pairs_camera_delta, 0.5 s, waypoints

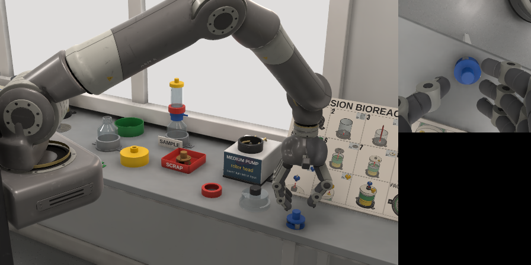R 257 167 1341, -1 93 36, -98 -8 17, 38, tips 0 -31 176, 30 29 178, 0 30 178, -30 29 178. Camera 725, 1 -93 -36

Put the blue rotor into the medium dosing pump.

position x=-1 y=+34 z=+17 grip=+1 thumb thumb_x=+0 thumb_y=+0 thumb_z=+0 index index_x=+0 index_y=+1 index_z=+0 middle middle_x=+0 middle_y=+0 middle_z=+0 ring ring_x=+0 ring_y=+1 ring_z=+0
